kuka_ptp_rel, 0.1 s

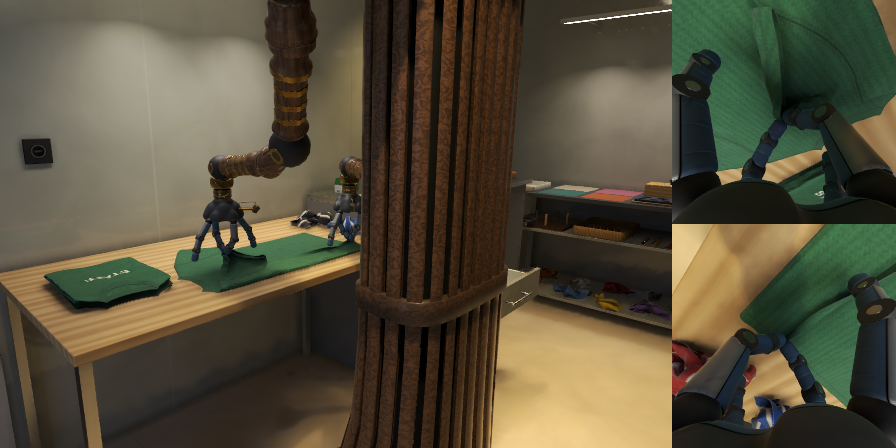R joints 14 16 16 74 -4 -90 -33, 606 -488 847, 0 0 -100, 100 8 0, 0, tips 0 -10 177, 115 0 177, 1 4 172, -115 0 177. L joints -46 36 53 59 -28 -83 4, 706 19 873, -1 0 -100, -100 -2 1, 0, tips 0 11 175, 115 0 177, 0 -8 173, -115 0 177. Torso joints 615. Base. Camera -663 853 1319, 69 -69 -22, -71 -71 0

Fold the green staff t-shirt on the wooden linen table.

R: PTP_REL {A1 -0.05, A2 0.15, A3 0.12, A4 -0.69, A5 0.09, A6 0.70, A7 0.65}
L: PTP_REL {A1 1.24, A2 0.56, A3 -0.37, A4 -2.58, A5 -0.41, A6 1.71, A7 0.33}
